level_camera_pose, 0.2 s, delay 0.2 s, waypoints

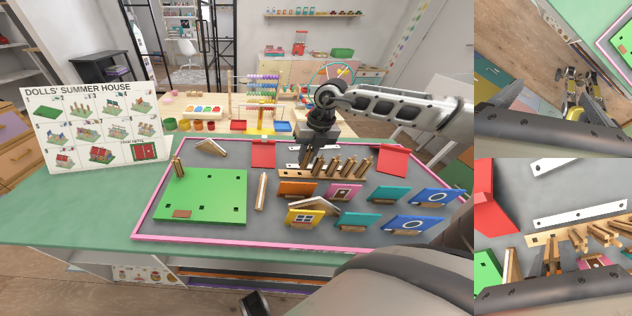R 226 350 389, 0 100 0, 100 0 -5, 21. L -378 125 -37, 0 100 0, 91 0 42, 110. Base. Head -25 42. Camera 444, 0 67 74, 100 0 0
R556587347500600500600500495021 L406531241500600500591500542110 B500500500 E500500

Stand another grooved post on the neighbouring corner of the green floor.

R556580347500600499600500495000 L405531241
